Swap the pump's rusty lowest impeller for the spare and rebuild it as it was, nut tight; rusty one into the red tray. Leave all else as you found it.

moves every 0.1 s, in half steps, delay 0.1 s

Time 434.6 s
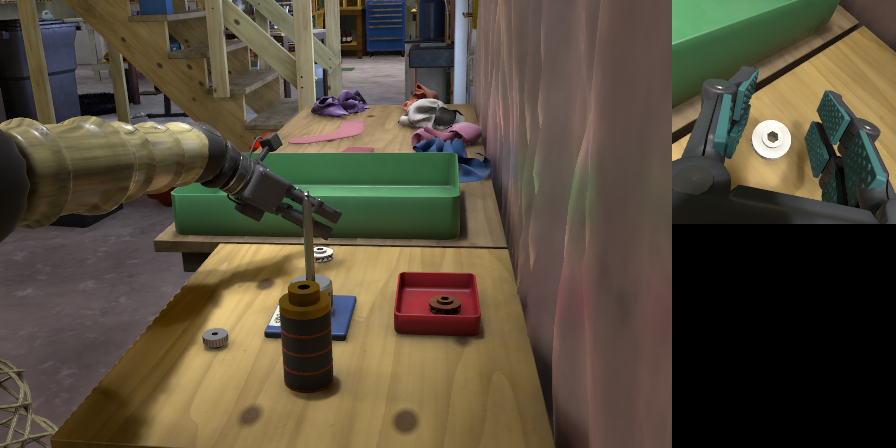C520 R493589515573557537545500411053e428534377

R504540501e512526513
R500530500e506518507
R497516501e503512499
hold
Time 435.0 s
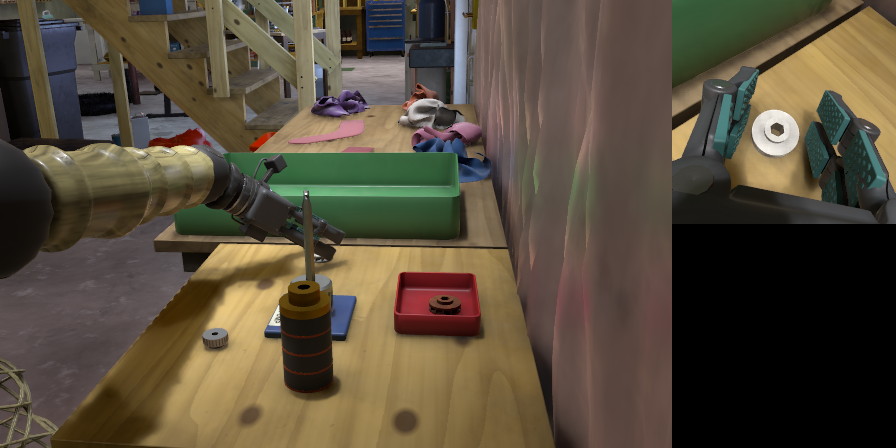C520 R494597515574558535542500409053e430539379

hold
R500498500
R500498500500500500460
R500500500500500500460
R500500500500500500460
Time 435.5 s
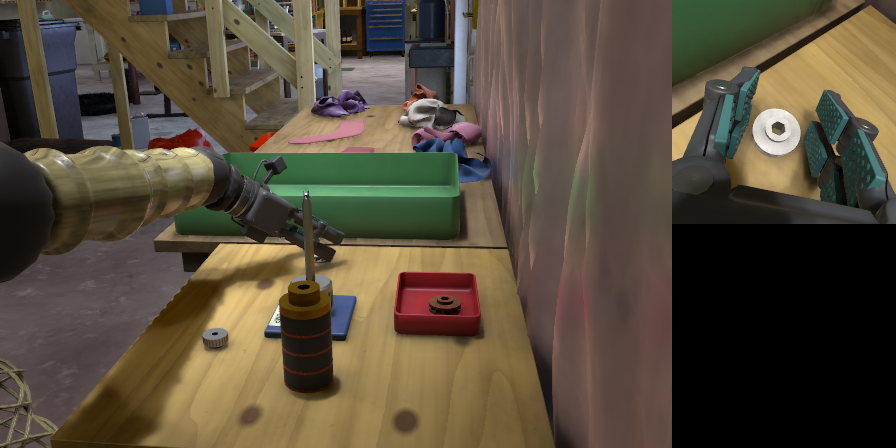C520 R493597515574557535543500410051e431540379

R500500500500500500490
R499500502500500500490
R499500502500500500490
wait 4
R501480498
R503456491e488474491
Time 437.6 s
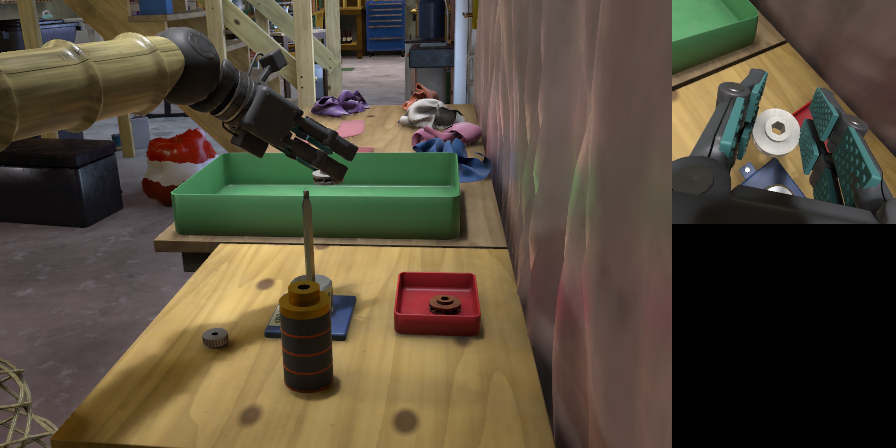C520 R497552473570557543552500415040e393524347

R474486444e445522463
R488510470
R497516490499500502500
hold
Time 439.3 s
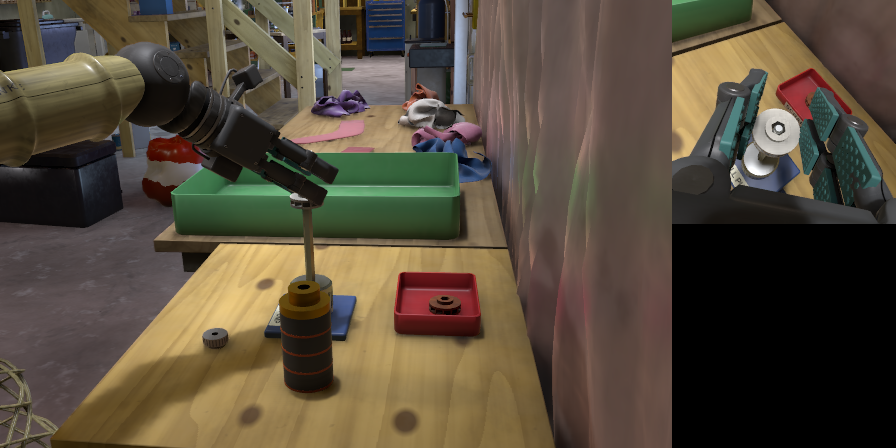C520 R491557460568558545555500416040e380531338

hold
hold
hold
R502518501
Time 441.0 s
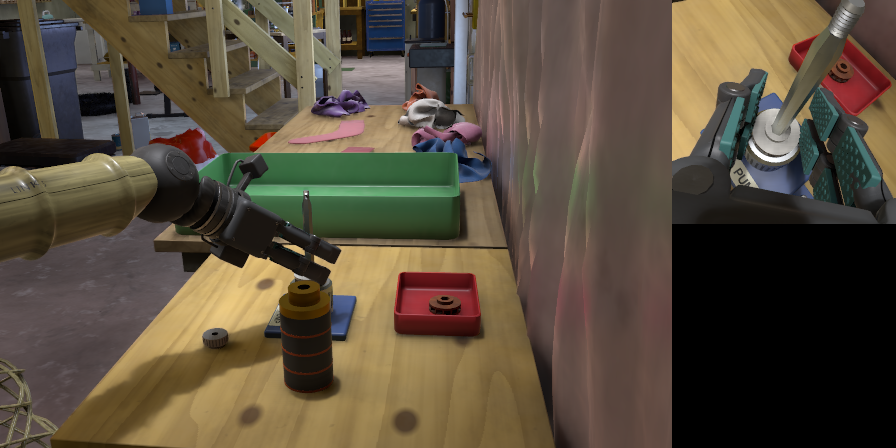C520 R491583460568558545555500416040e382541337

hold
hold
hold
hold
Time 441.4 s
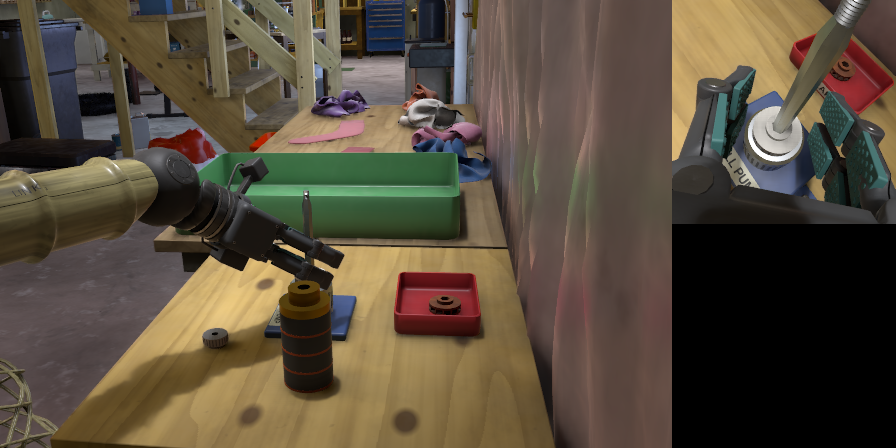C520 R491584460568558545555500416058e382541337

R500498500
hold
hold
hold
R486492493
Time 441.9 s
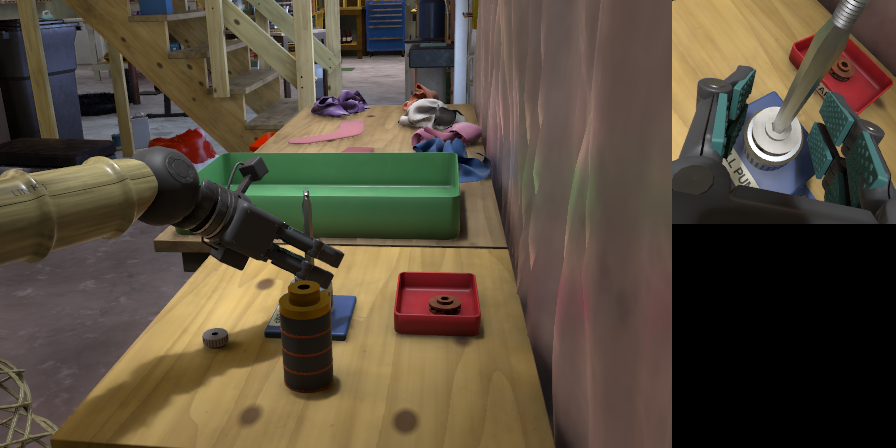C520 R491584460568558545555500416058e382541337

R469484480500500500527
R447482466501500498500
R429486455501502496500
R419500449505504493500
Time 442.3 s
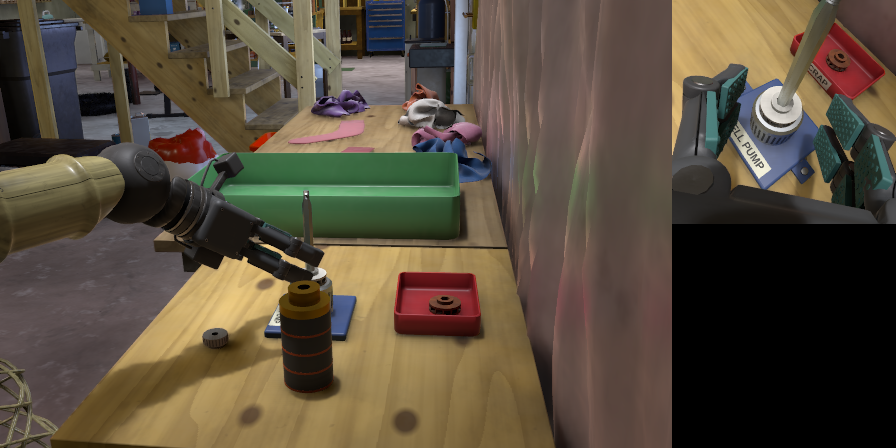C520 R483581454569557545554500416080e374542333

R417514446506506489500
R429524438507508488500
R446526427507508488500
R483526417507508486500
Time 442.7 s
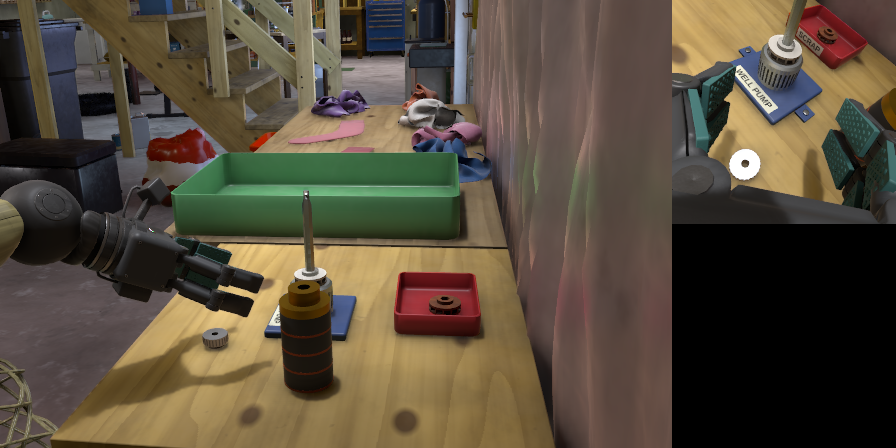C520 R466584441576548543550499413085e349553325

R519526413509508486500
R545526418509508488500
R554522428506508489500
R547516447503506492500
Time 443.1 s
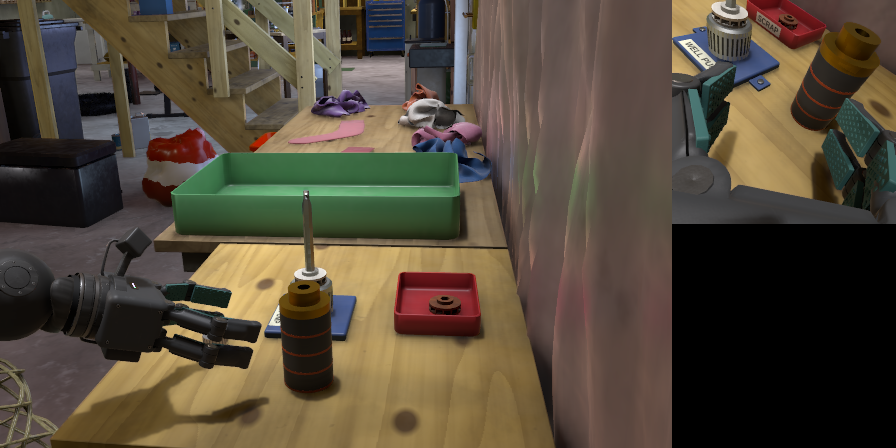C520 R471590423583538541545500410085e331561323

R532510465502504494500
R515502482
R504500495
hold
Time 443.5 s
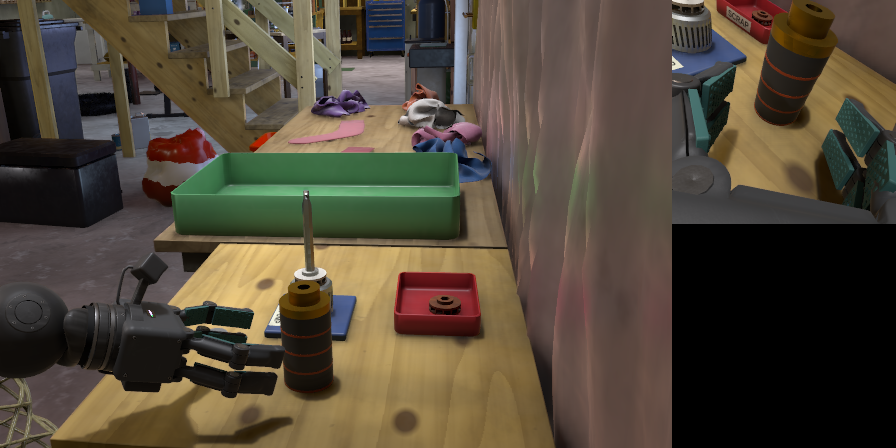C520 R477592416585534540543500409085e331561323

hold
hold
R516506510500500500491
R532514518500500500483
R547520524
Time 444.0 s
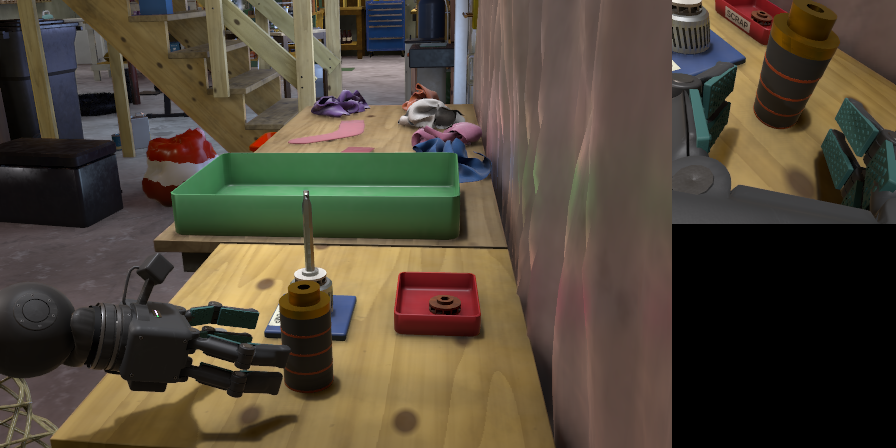C520 R479593417585534540543500409078e333560323

R551518525
R545512523
R535508519
R519502511
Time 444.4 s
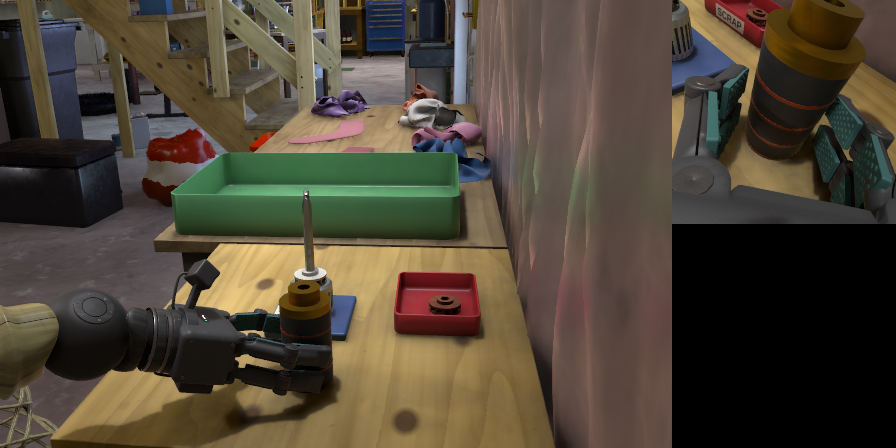C520 R488596421585534540542500409068e347556324

hold
hold
hold
R500500500500500500460
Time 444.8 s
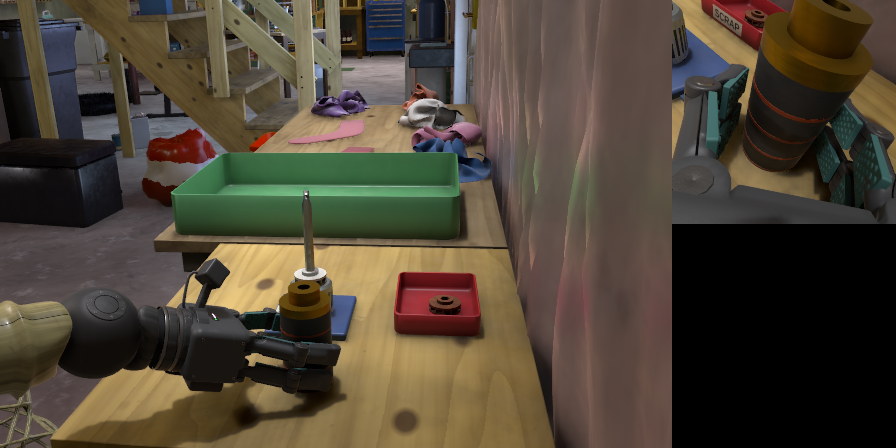C520 R491597422585534540542500409068e350556325

R500500500500500500460
R499500502500500500460
R499500502500500500490
R499500502500500500490
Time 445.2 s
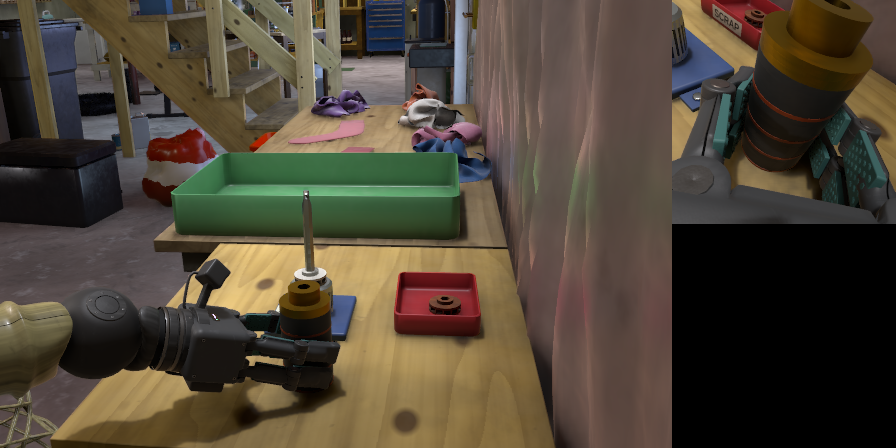C520 R491597422585534540542500409054e350556325

R499500502500500500490
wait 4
R500488500
R500474500
R499450502e496496501
R499432504e492494499
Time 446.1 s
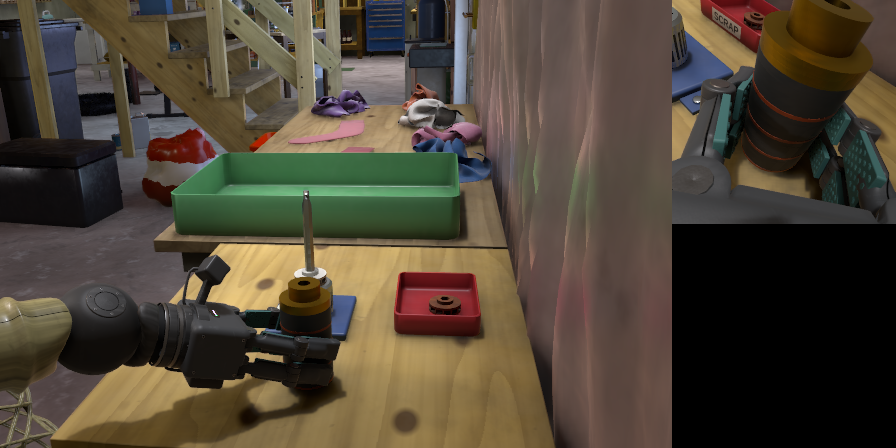C520 R491595422585534540542500409054e350555325

R500416506e496486501
R500406506500498500500e497482501
R500402506500496500500e499484502
R499402508
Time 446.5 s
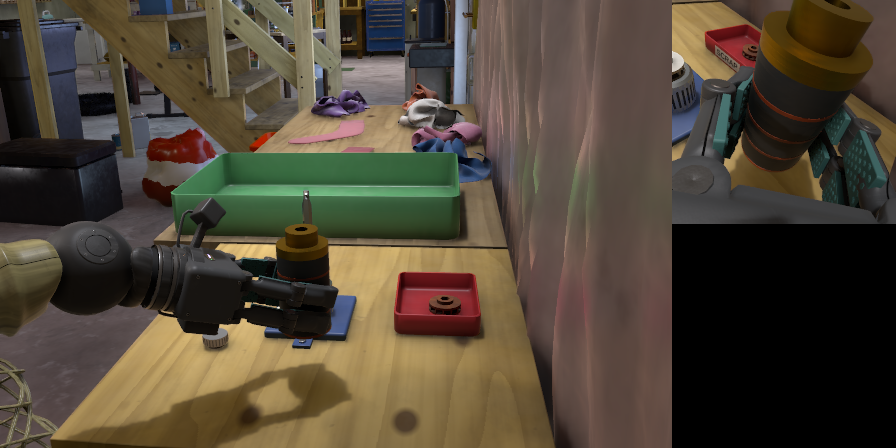C520 R491578423585535540543500410054e348552325

R500404513501498498500
R499406519501496498500
R500416534
R500428551500496500500
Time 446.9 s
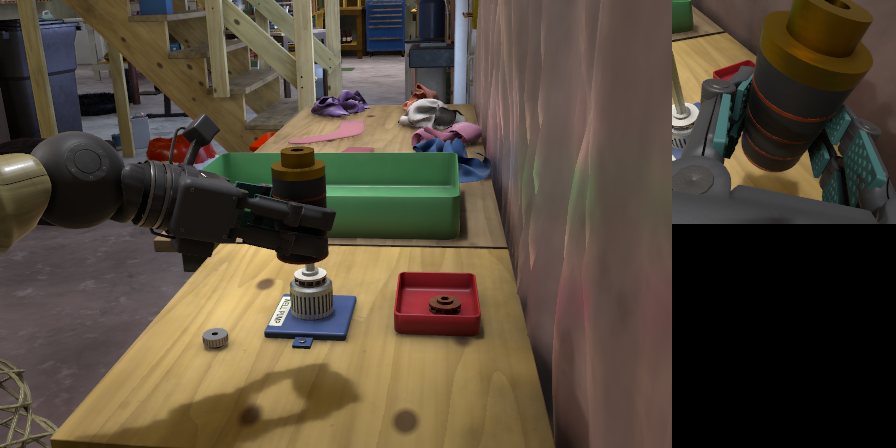C520 R491557426584535543545500411054e350548326

R500450568
R499470578499496497500
R499486585e558474521
R498496587500496500500
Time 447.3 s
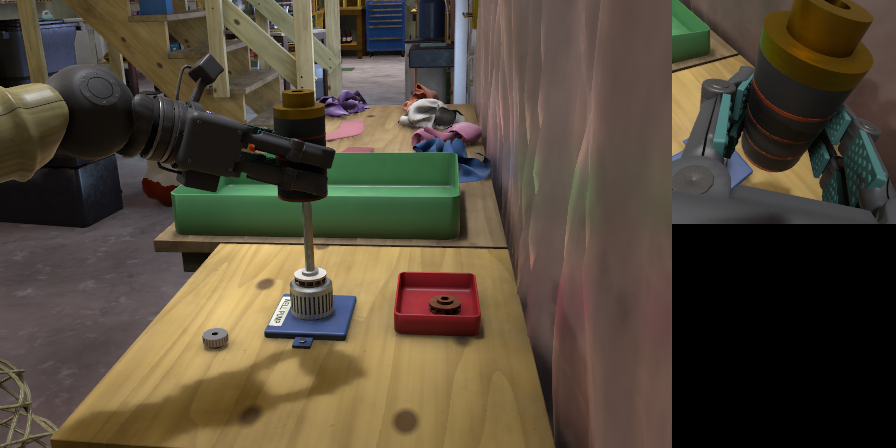C520 R491547437583535544547500412054e360539329

R498502580
R498504570501496498500
R498516546
R498530523
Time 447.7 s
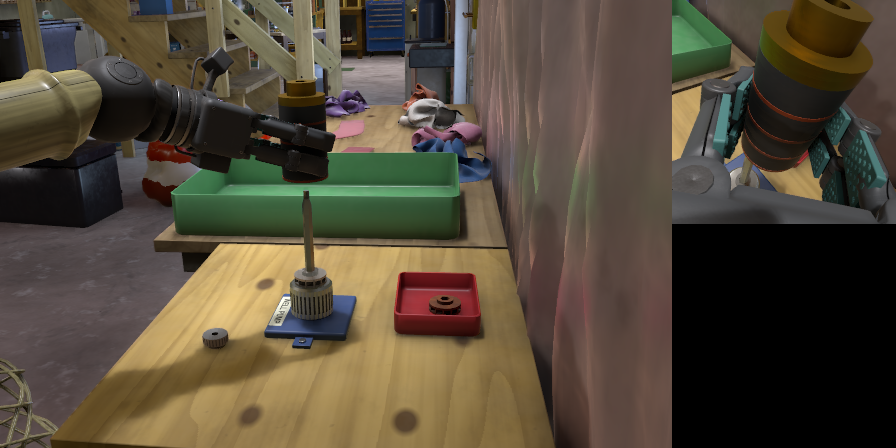C520 R491546457582535546549500413054e372534334

R497532508
R497524501
R499512502
R499502502
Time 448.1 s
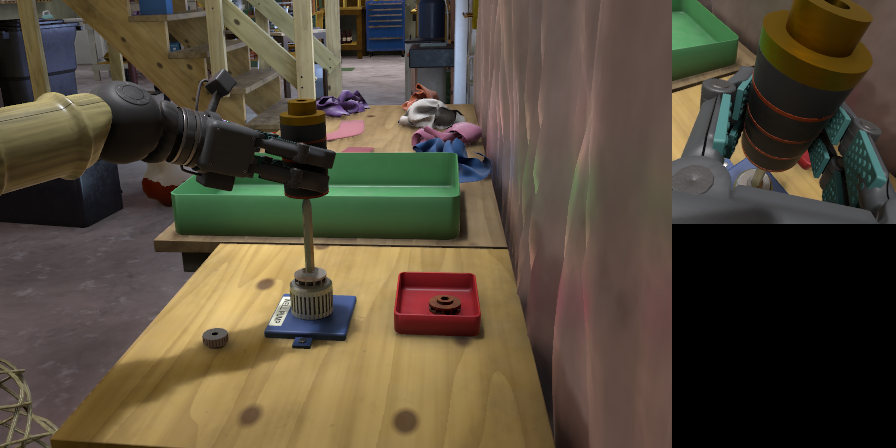C520 R491553460581534547550500413054e375536335

hold
hold
R498506499
R498514499
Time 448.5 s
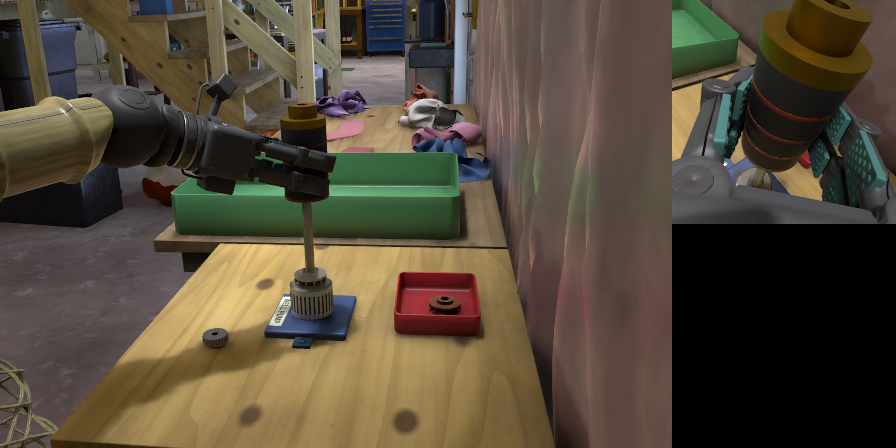C520 R491554460581534547550500413054e375536335

R500520500
R499524502
R497526501
R497524501
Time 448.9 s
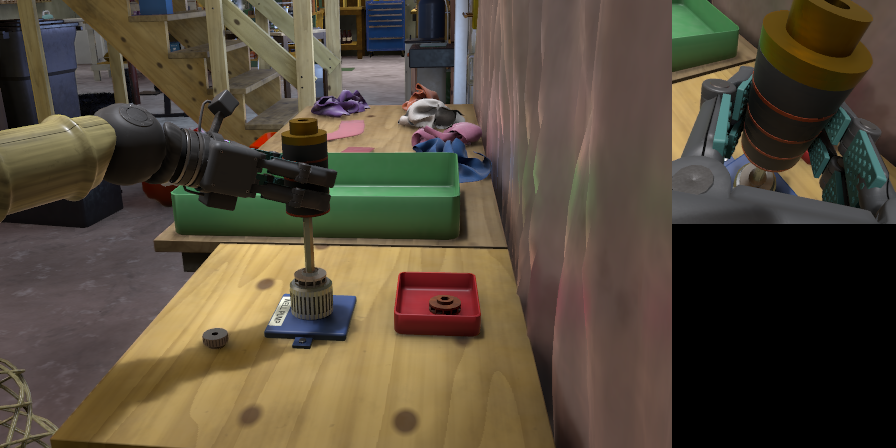C520 R491558460581534547550500413054e375537335

R497522501
R499518502
R500508500
hold
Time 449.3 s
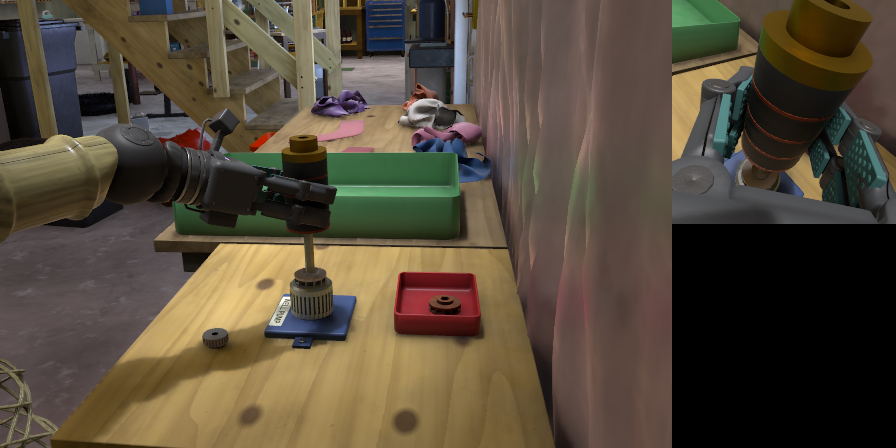C520 R491564460581534547550500413054e375540334

hold
hold
R499508502
R499518502e503516499
R499530502
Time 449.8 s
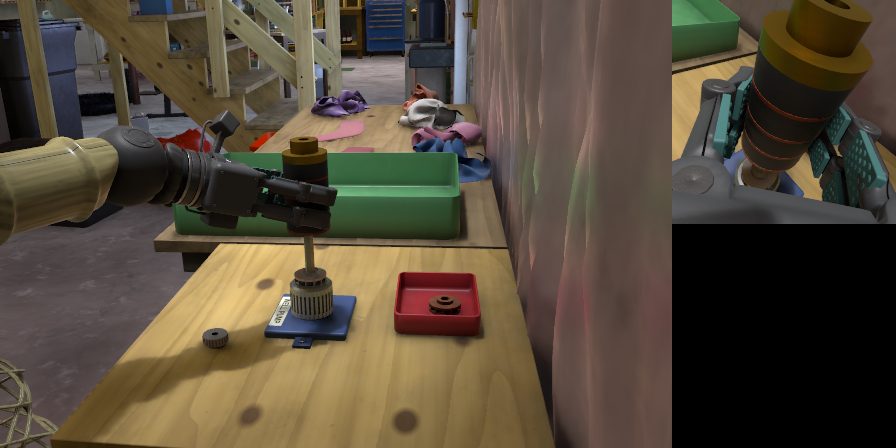C520 R491565460581534547550500413054e375540334

R500538500
R497544501
R497544501
R499536502
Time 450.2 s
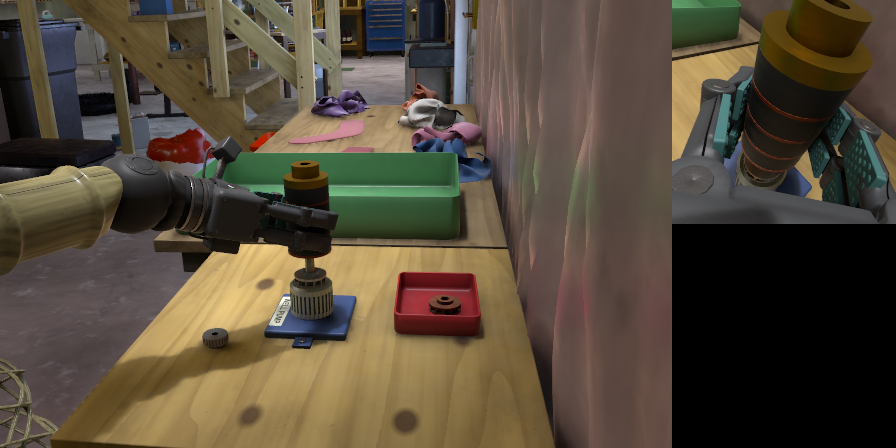C520 R491572459581534547550500413054e376545334

R499528502
R497520501
R497518501
R500514500
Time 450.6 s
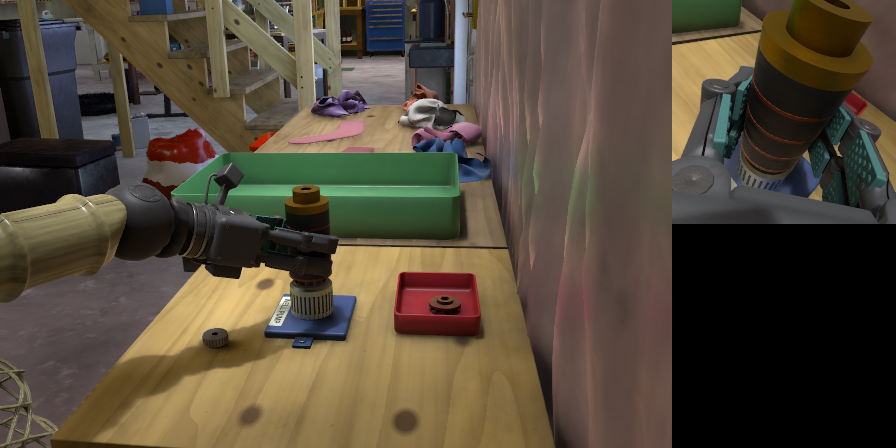C520 R491581460581534547550500413054e377548334

R500512500
hold
hold
hold
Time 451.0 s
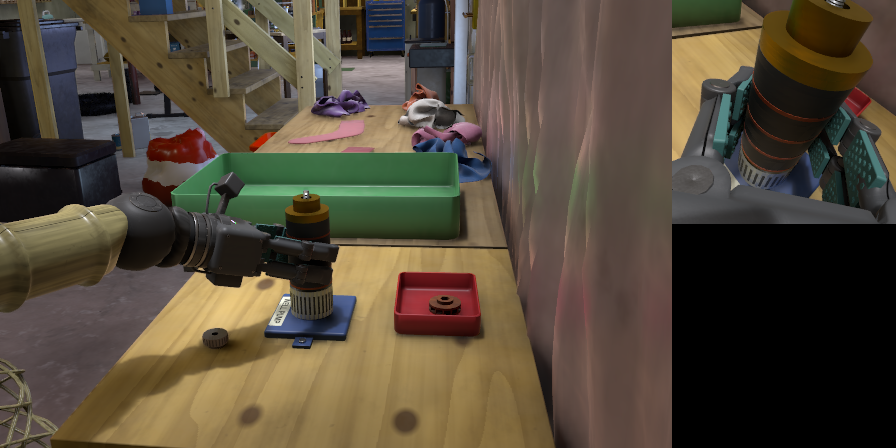C520 R491583459581534547550500413054e377549334

R499504502500500500520
hold
hold
hold
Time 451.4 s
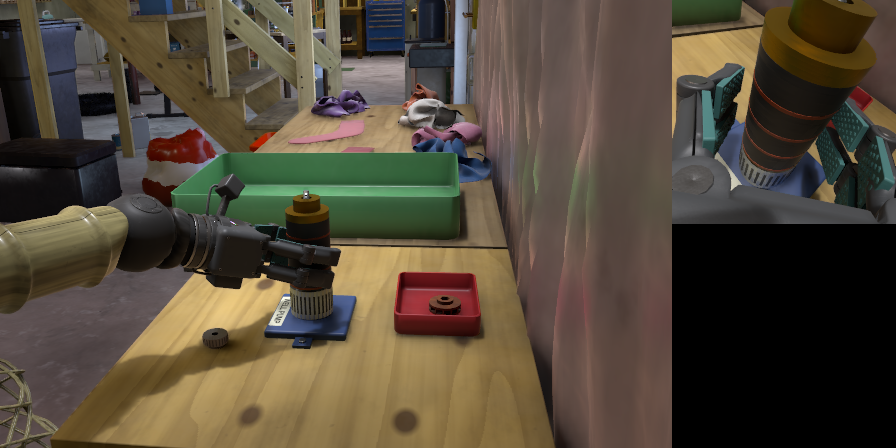C520 R491584460581534547550500413075e377549334

hold
hold
R484492492
R466486481
R447480470
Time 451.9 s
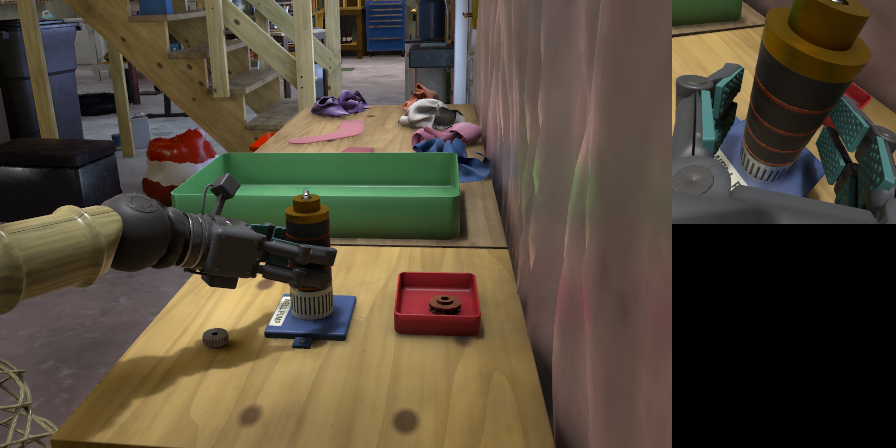C520 R490583459581534547550500413074e376549333

R440478465499500502486
R452488474491498512500
R471500485484496522500e482482496
R481508493479496528500
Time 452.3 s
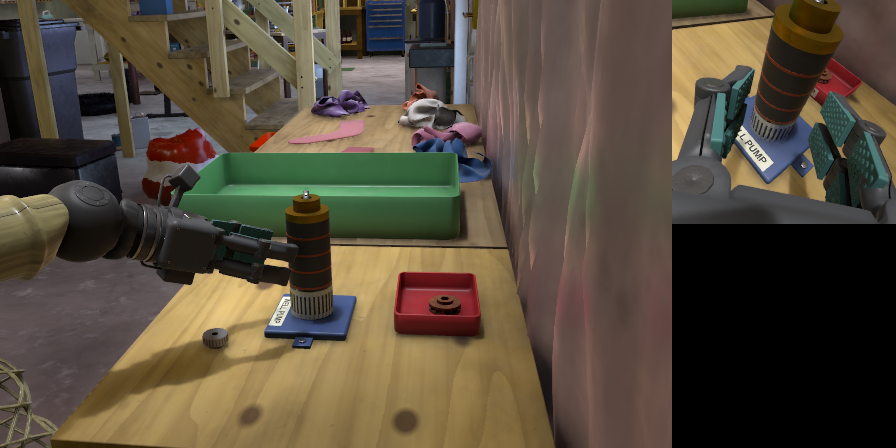C520 R478579452579540546551499414061e362548329

R481512493478496530500
R481510493478496532500
R482512496478494532500
R482512496478494530500
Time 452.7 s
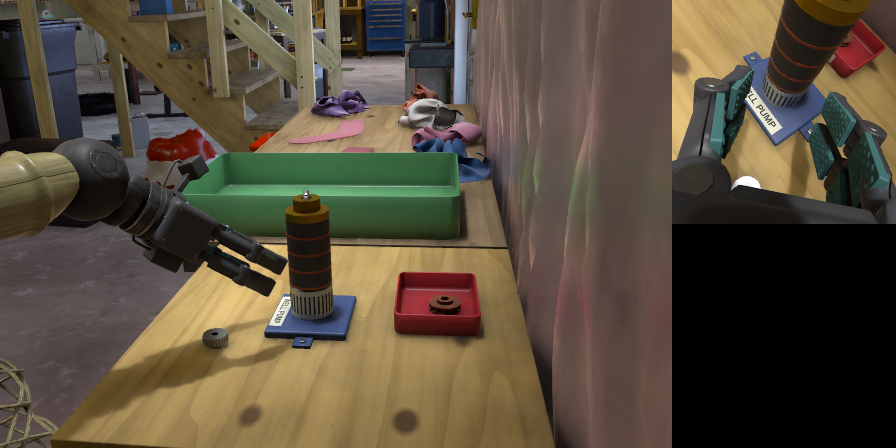C520 R473582450566564540554498416060e364542330

R483512494478496530500
R481512493478496532500
R483514494478496532500
R483512494478496530500
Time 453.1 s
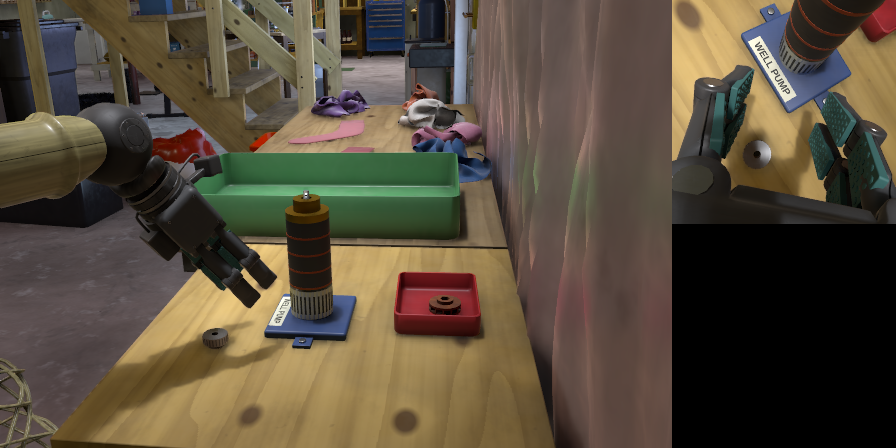C520 R469585449547583531558498418060e371534333

R481512493478496530500
R481512493476496530500e545470529
R484512492476496530500
R484512492478496532500
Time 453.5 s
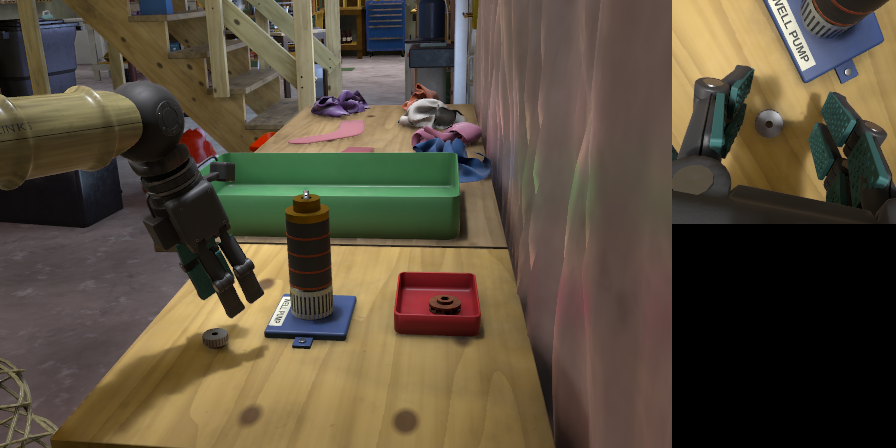C520 R465587447528594519561498420060e379527339

R483512494478496530500
R485510494480496527500
R487508495483496524500
R492506497489498513500
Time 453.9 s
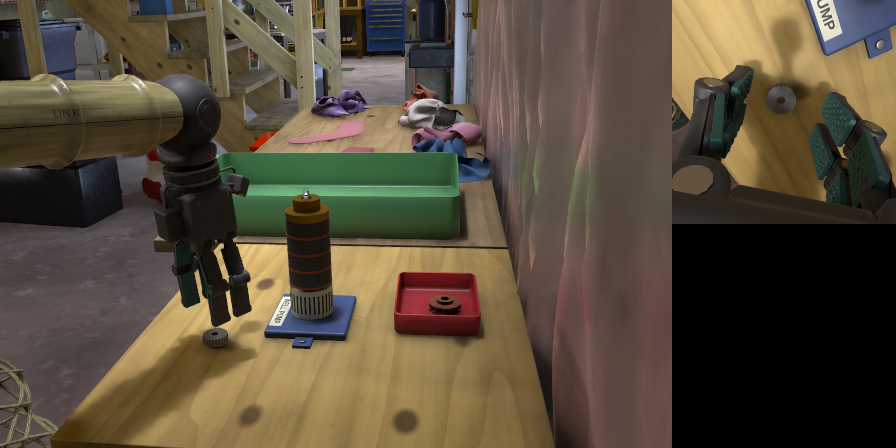C520 R461590445504600503564500423060e388521346

R498502499
hold
hold
hold
hold
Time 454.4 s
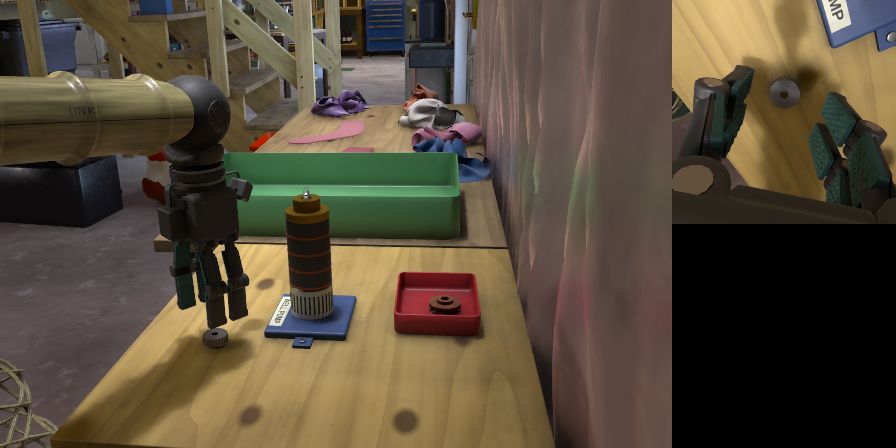C520 R461591445500600500564500423060e391519348

R500512500499500502490
R500526500499500502486
R502532501500500500500e507518498
R500532500
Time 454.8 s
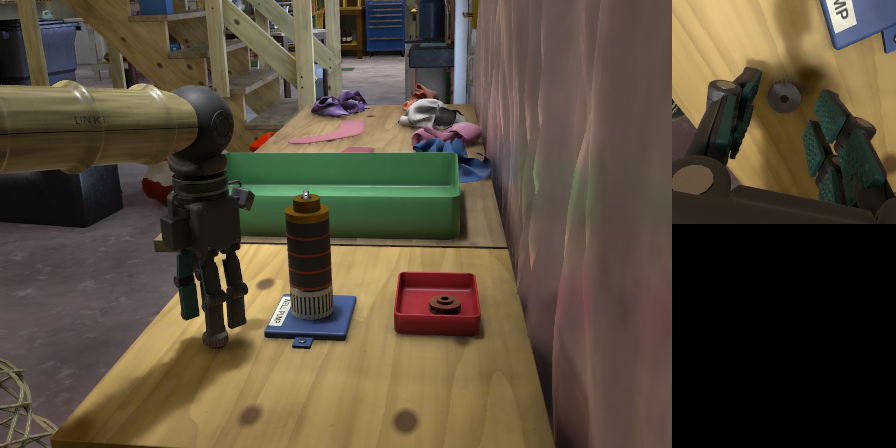C520 R461595445499600500564500423046e392520348

R497530501
R499522502
R499510502
R500502500
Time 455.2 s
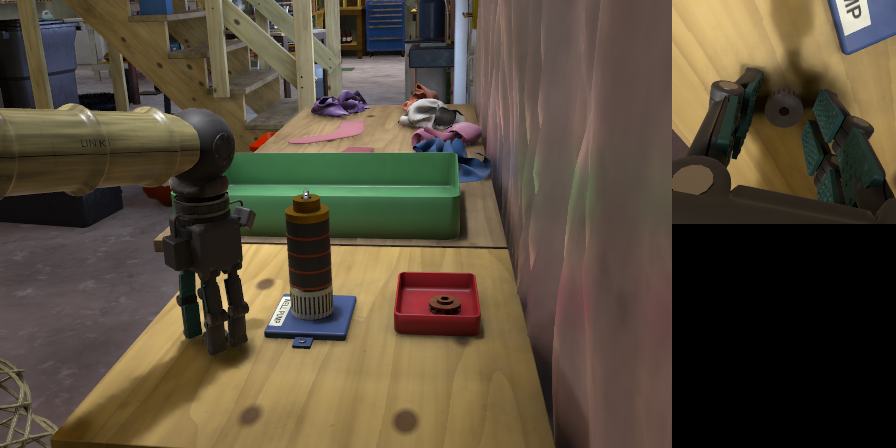C520 R461600445500600500564500423046e393523348

R500500500
hold
R499500502500500500460
R499498502500500500460
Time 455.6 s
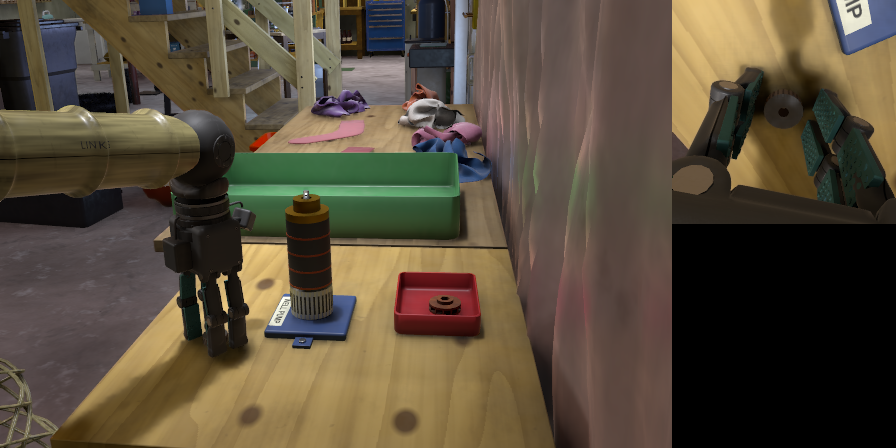C520 R461601445500600500564500423046e393523348

R499498502500500500460
R500500500500500500470
R500500500
hold
hold
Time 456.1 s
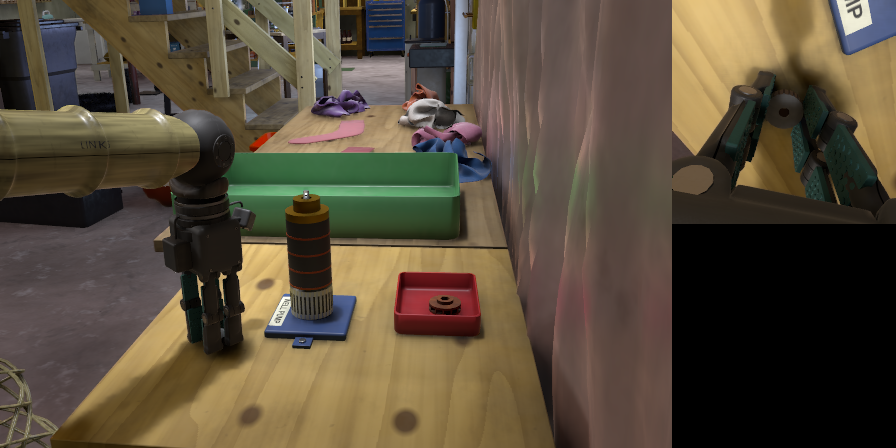C520 R461600445500600500564500423027e393523348

R499480502
R501458503
R505430504500502500500
R507408505e492470505
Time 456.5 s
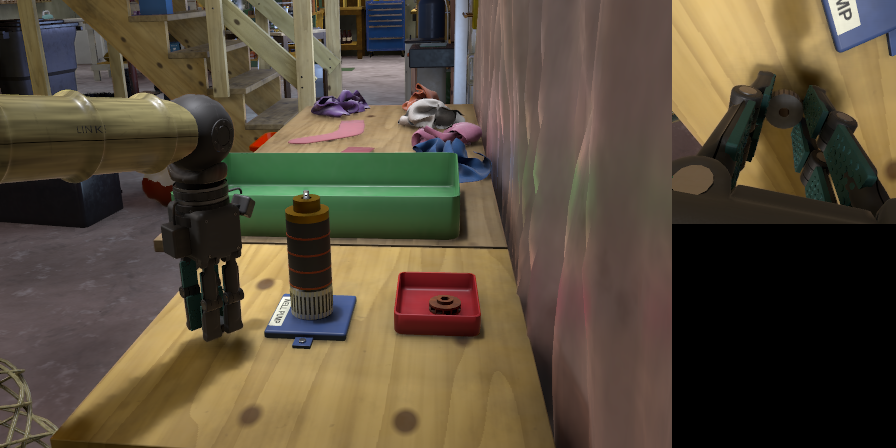C520 R461594445500600500564500423027e392521348

R509396505498504499500e493468508
R511394506e495462513
R514394507500504500500e496458516
R517396511e501458520
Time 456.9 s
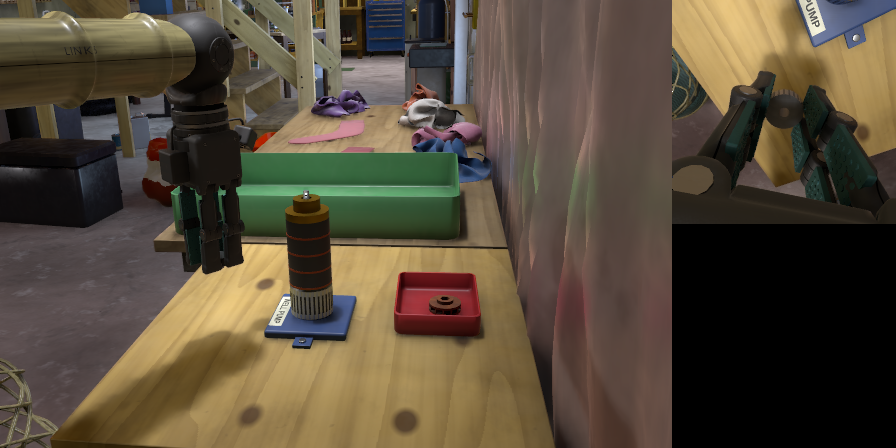C520 R463572446500600500562500422027e391514350

R531404515500504500500e514458531
R547416524e527458542
R568446536499504502500e546462555
R584474544498506499500e559472564
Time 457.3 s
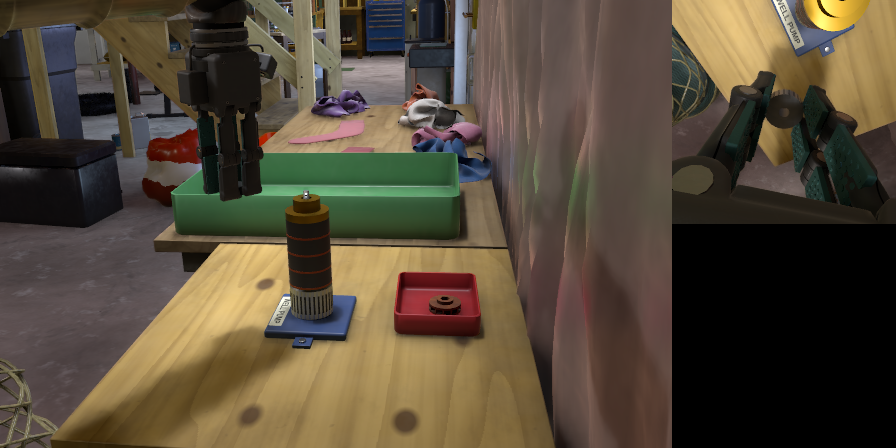C520 R471552450500600500560501420027e393504356

R588494545
R579504540501502498500
R552516526501502498500
R523526513
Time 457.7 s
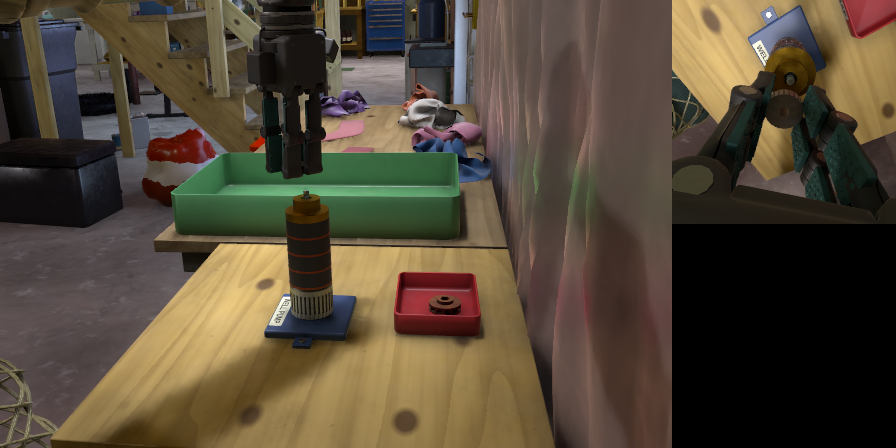C520 R489550458499600500558501418027e406499370

R508518503
hold
hold
hold
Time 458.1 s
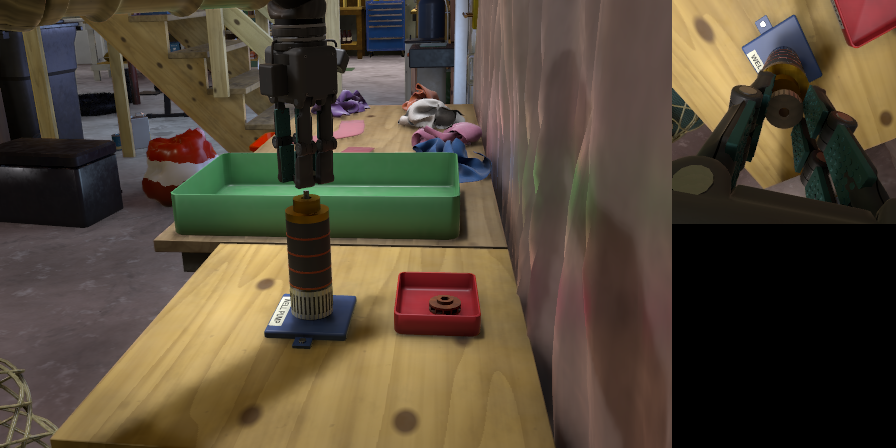C520 R491553459500600500557500418027e409500372

R497506501
R497512501
R500514500
R500512500
